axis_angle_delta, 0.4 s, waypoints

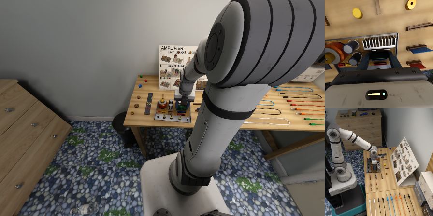R 396 -93 37, -1 0 -100, -36 -93 0, 55. Base. Head -14 50. Camera -2 132 552, 62 -15 -77, -24 -97 0

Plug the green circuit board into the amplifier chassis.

position: 0.0 0.0 0.0; gripper: 7.0
base: 0.0 0.0 0.0
